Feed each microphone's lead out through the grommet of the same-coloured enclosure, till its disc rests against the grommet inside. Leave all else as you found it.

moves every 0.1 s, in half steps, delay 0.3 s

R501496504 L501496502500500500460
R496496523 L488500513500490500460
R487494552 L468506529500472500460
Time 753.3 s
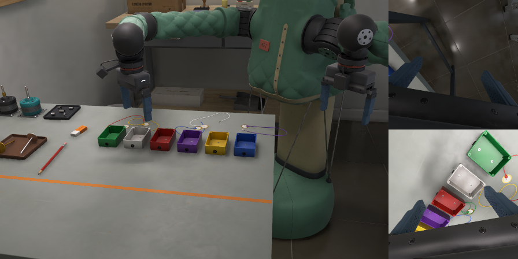C528 R455619498500600500438500579110e449580623 L596614472500600500562500421110e714596496

R475492595 L442512550500450500460
R467490630e440508608 L419518569500432500460
R462490649e438508626 L407522577498418501460
R463490653e446510629 L404524581498414501460
R466490654e453512633 L403526579501414502500e407418462
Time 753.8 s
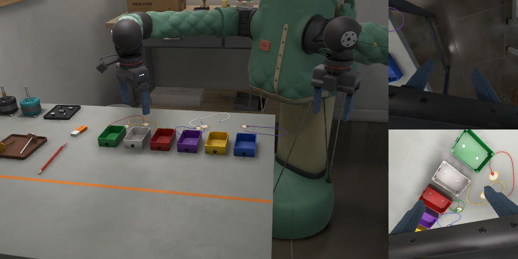C528 R452618511500600500438500579110e442581633 L587617478500600500580500440064e710592494

R464490654e460510634 L402526579501414502500e395414464
R465490652e470512633 L405528578501414502500e391414470
R462488655e477512639 L407538577501412502500e380410476
R464490654e485512638 L423546563501418502500e391428483
R464490654e494512639 L443554547501428502500e407436492
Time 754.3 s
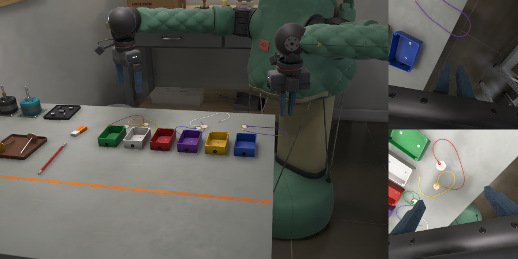C528 R442616550499600500438500579110e428582670 L561624499501600499599499514013e689573484

R470492631e501512617 L464550530501448502500e433448497
R476492603e505510588 L481536518499464503500e450472497
R486494565 L491522510499480503500
R495496527 L497510503501492502500
hold
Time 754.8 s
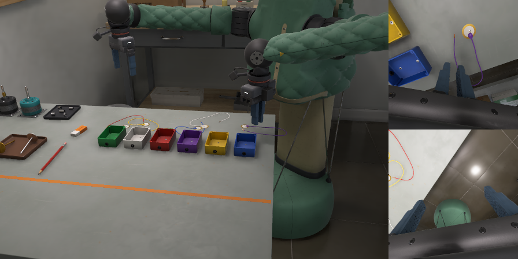C528 R431614590500600500438500579110e424584713 L545638512501600500570500571013e664553481

L502498499500500500500
hold
R501496504 L501496502
hold
R501494504 L501494504
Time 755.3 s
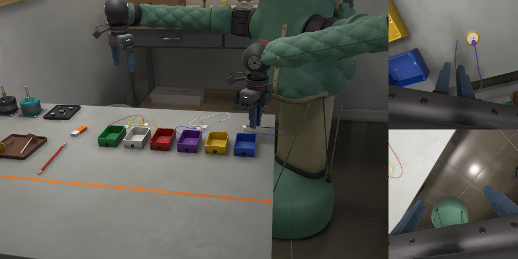C528 R431614593500600500438500579110e425585716 L544640512500600500568500574013e663553480

R501494504 L501492504
R501496504
hold
hold
L493506509500492500500
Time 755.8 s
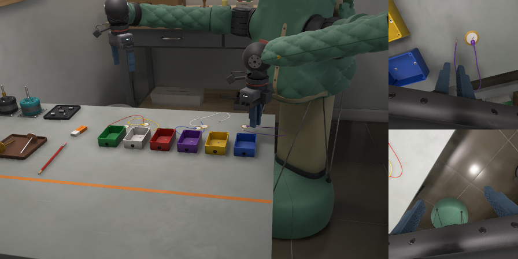C528 R431613593500600500438500579110e425584717 L544639512500600500568500574013e663553480

L485516516500484500500
L482524520500484500500e449474500
L486524514500488500500e453466505
L495520508e465478503
L500516504
hold
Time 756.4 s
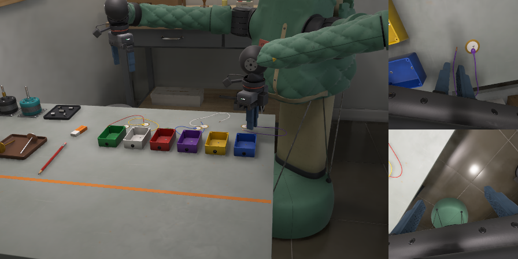C528 R431613593500600500438500579110e425585717 L542643515500600500561500579013e658550480

hold
hold
L501498502500498500487
hold
hold
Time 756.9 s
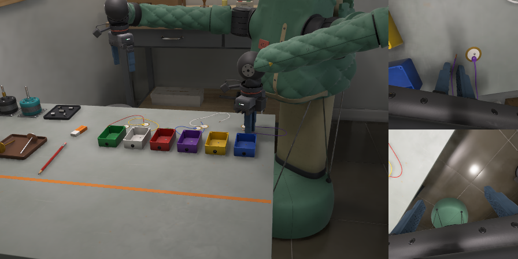C528 R431613593500600500438500579110e425585717 L541647515500600500559500581013e654547481

hold
L501494502
L501480502500502500500
L503464501
L503460503
L501466504
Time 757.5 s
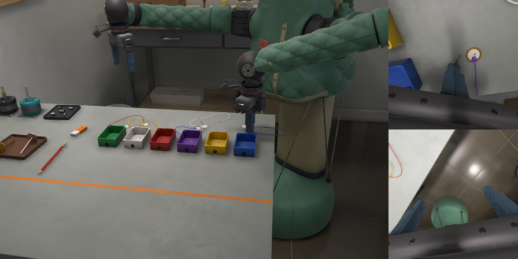C528 R431613593500600500438500579110e425585717 L541646515500600500559500581000e654547481

L501480502
hold
hold
L501498502
hold
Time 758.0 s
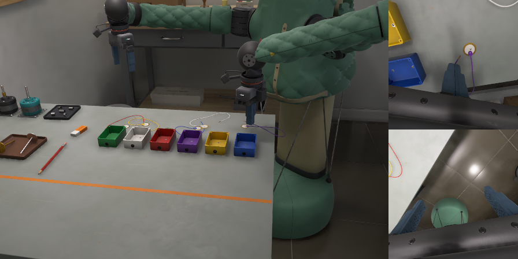C528 R431613594500600500438500579110e425585717 L541639516500600500559500580000e657544482

hold
L496492501500516500500
L492484501500534500500e483504496
L487476499500552500500e482504496
L484474497500566500500e475504496
L480470499500576500500e475500496
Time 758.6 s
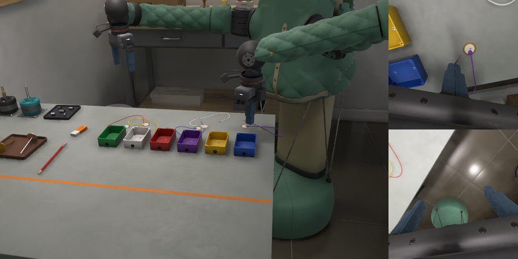C528 R431613593500600500438500579110e425585717 L540638516500600500566500575000e656544482

L478468499500580500500e475496496
L476472498500580500500e471500496
L476478498500578500500e468502495
L473484497500580500500e464502494
L469488497500580500500e459506492
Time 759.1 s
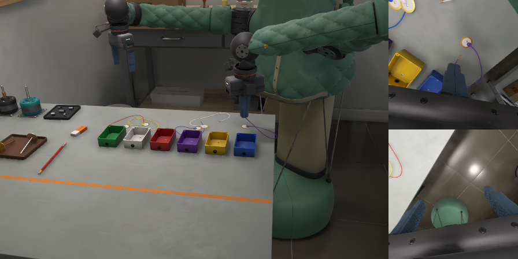C528 R431613593500600500438500579110e425585717 L535631514500600500598500521000e654545482

L466494495500578500500
L464498496498580501500e450482504
L464498496498582501500e449476506
L466496495500580500500e453494500
L466496495500578500500e455510493
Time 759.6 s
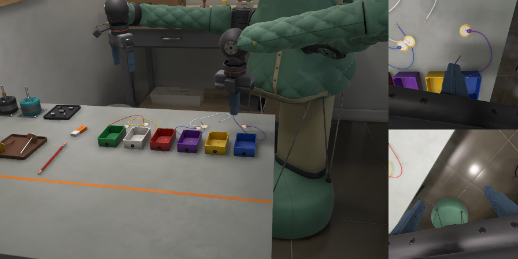C528 R431613593500600500438500579110e425585717 L526629513501600500583499444000e644543481

L466498495500578500500e457514493
L466498495500580500500e452490503
L466498495500578500500e452484507
L464494496500578500500
L466498495500580500500
